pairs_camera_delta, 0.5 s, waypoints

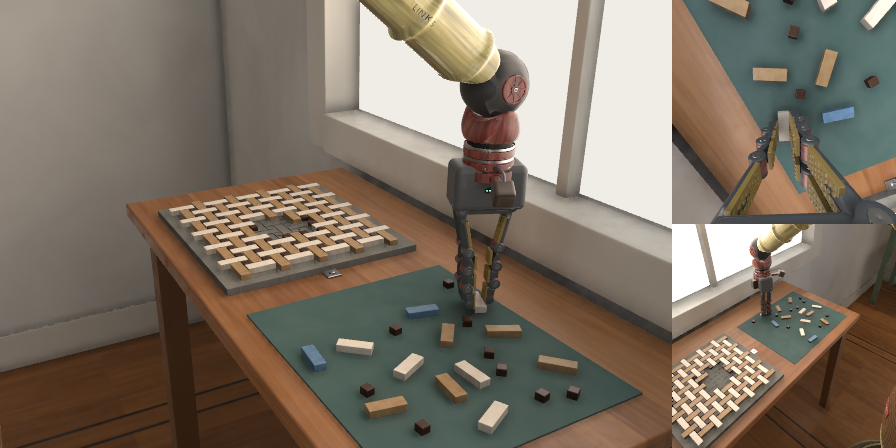R 192 88 954, 0 93 37, -100 3 -7, 15. Camera 469, 0 -93 -38

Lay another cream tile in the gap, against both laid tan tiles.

position x=-60 y=-56 z=+31 rotation rx=+0.2 ry=+12.1 rz=+4.8 grip=-3
